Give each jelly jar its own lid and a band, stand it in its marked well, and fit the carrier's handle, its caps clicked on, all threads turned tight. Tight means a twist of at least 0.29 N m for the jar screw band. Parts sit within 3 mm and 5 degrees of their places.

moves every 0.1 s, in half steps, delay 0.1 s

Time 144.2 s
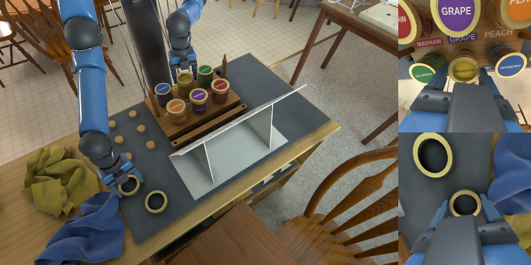C557 R434676310513598484423500436071e413586391 L479652414500600500401500485071e491609492

L498508500500606500500
L498508500500606500500
L498508500500604500500
L498508500500604500500
L498508500500606500500
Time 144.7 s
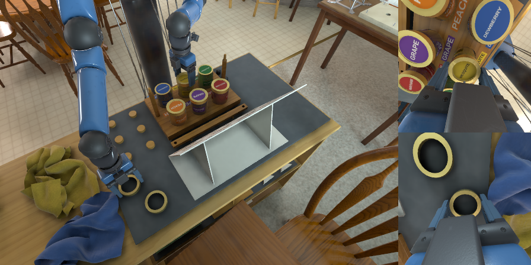C557 R434676310513598484423500436071e413586391 L479652414500600500428500569071e491609492

L498508500500606500500
R500498500 L498508500500606500500
R500488498 L498508500500604500500
R500478502 L498506500500604500500
R498476518 L498506500500606500500
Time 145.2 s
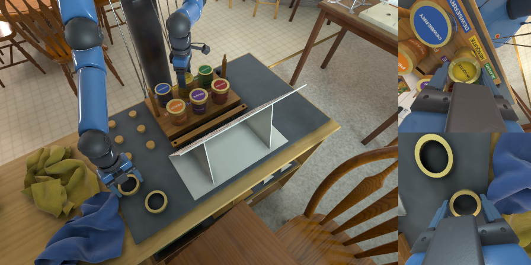C557 R434674310513598484423500436071e413587392 L479652414500600500529500596071e491609492

R493478539 L498506500500606500500
R489474561 L498506500500602500500
R487472581 L498506500500598500500
R488472591 L498506500500582500500
R490472595 L498506500500562500513
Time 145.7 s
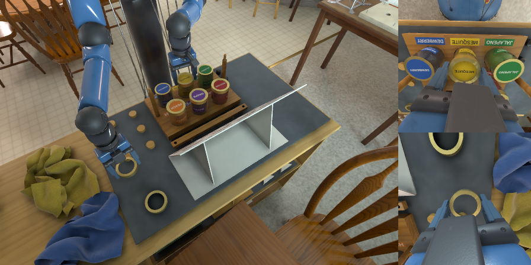C557 R432667326513598484423499436071e410600411 L479653414500600500595500531071e491609492

R492472595502502500500 L498506500500536500500
R494472595
R496470597
R500468596 L500502500
R502468596500502500500
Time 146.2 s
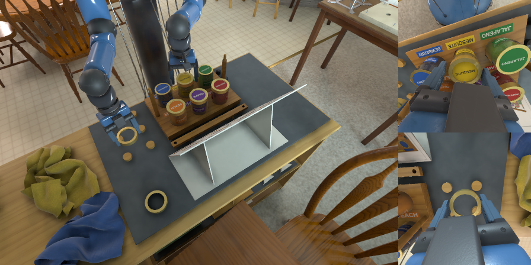C557 R431658352513598484422500437071e405609437 L479654414500600500600500510084e491609492

R506468598
R512468597502502500500
R518468595 L500498502
R528472592 L500488500
R540476589 L500474500
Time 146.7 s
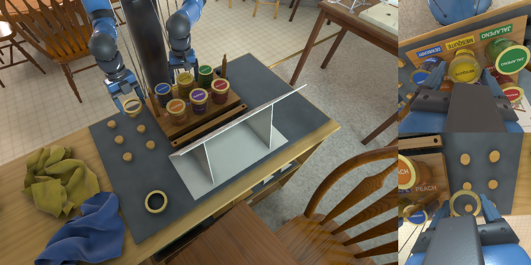C557 R434649379512598483421499439071e399610459 L479653414500600500600500510084e491609492

R553482582500502498500 L508468495500494500500
R566490573 L519468490500488500500
R575500556 L544474480498474500500
R580508539 L572480472494456501500
R564510523 L590486468492440501500
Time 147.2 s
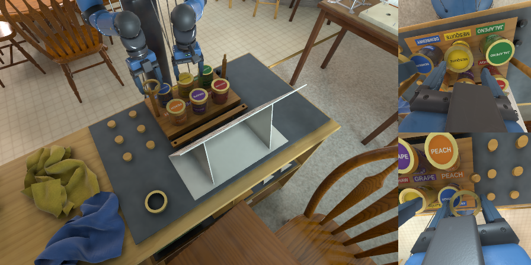C557 R449645397512598482420499440071e391609465 L484646412500600499598500521084e491608489

R543508510 L598490470490428501500
R522504504 L598492476488420503500
L595492484486416505500
L588494496489416507500
L585496507489416507500
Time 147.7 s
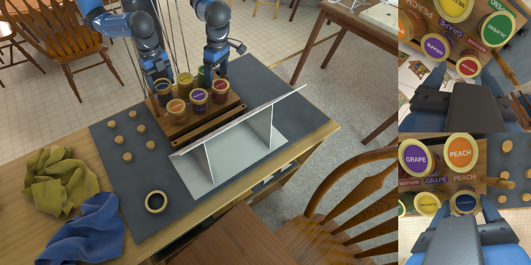C557 R459647400513598483420500439071e393610460 L513643404500599488554510583084e497608486

L580500521489416509500
L571500536491418511500
L560500549491418513500
L551500560491416515500
L542502569493416517500
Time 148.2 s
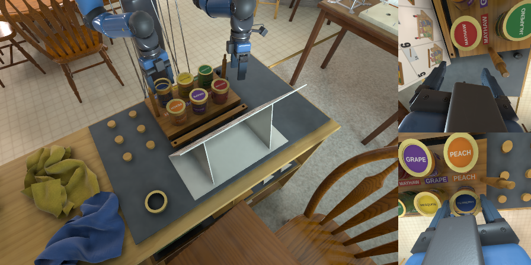C557 R459647400513598483421500439071e393610460 L533643413502598480475520595084e500609493

L536504573493416517500
L533506577495416516500
L531508582496418518500
L531510586496418518500
L530510592496420518500
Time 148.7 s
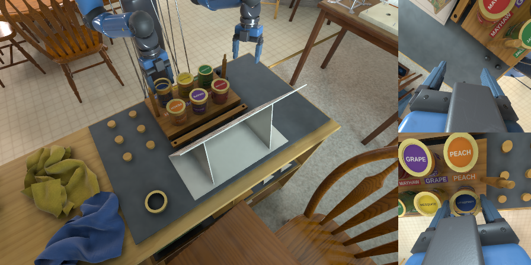C557 R459647400513598483421500439071e393610460 L543644435503597476412514545084e495611507

L528512592498428518500
L525512584497440516500
L520510565497458510500
L514508541498478504500
L508504517500490502500
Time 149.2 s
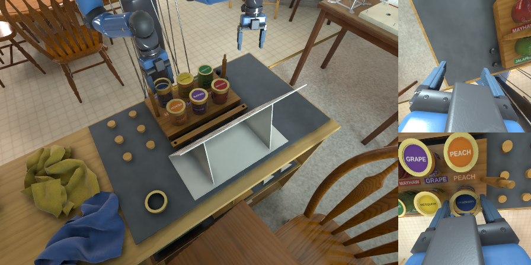C557 R459647400513598483421500439071e393610460 L550647457503596474400500490084e485610515

hold
L500500500
hold
hold
R500506500
R500512500
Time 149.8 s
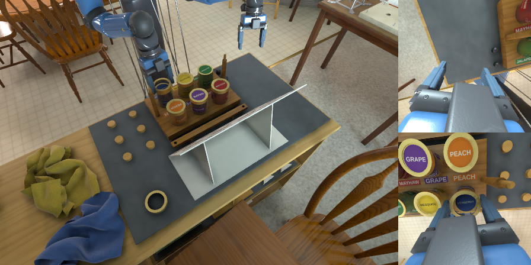C557 R459647400513598483421500439071e393610460 L551647458503596474401500487084e484610515

R498514500
R498512500
R500510500
R500508500
hold
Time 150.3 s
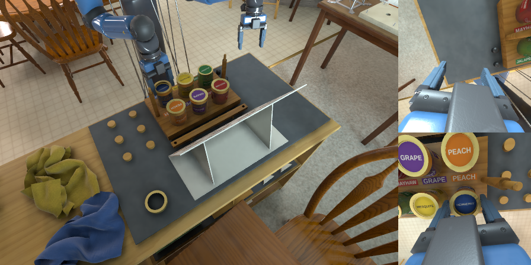C557 R459650400513598483421500439071e392610461 L551647458503596474401500488084e484610515

hold
R500500502502500500513
hold
hold
hold
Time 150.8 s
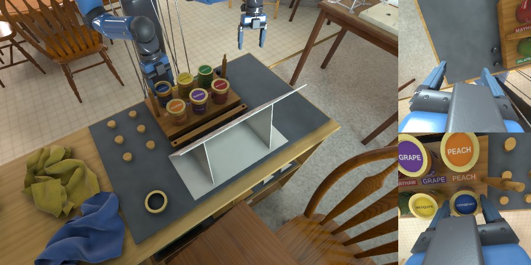C557 R459651400513598484421500439073e392610461 L551647458503596474401500488084e484610515

hold
hold
hold
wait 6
R500490500498494502500
R498478500498482504500
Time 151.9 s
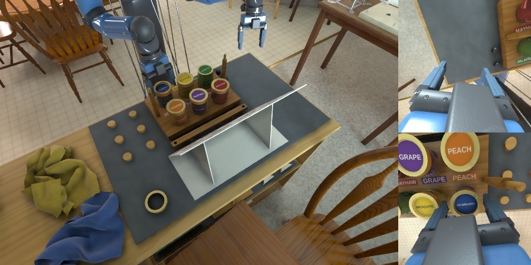C557 R459651400513598484421501439084e392610461 L551647458503596474401500488084e484610515

R498480500501458510500
R498488502501432516500
R498494502500418518500
R498500502501416516500
R498502502503416516500
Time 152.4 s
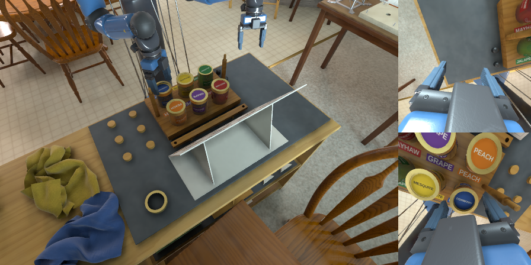C557 R458647400508599490466493406084e396610458 L551647458503596474401500488084e484610515

R498500502503416514500
R498500502505416512500
R496500502507416511500
R498500502505416508500
R500500502504416506500
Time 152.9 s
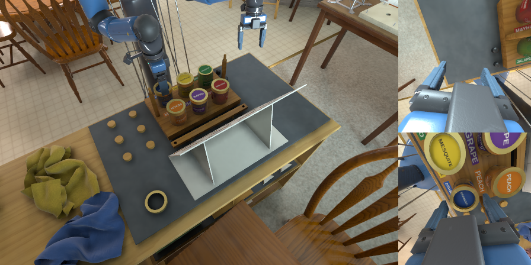C557 R458647401501600498546498411084e400611454 L551647458503596474401500488084e484610515

R500500502502416504500
R500500500500416500500
R498500500500414500500
R498498500500414500500
R500498500500416500500
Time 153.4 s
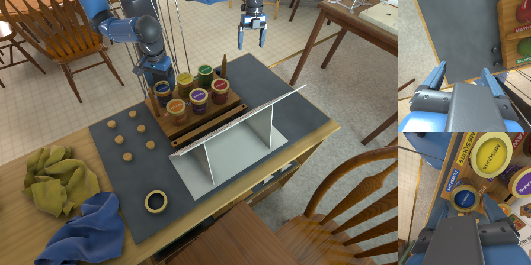C557 R458647401499600500597501474084e401611453 L551647458503596474401500488084e484610515

R500500500500416500500
R500504500500414500500
R500508500500418500500
R500516500500444500500
R500522500500474500460
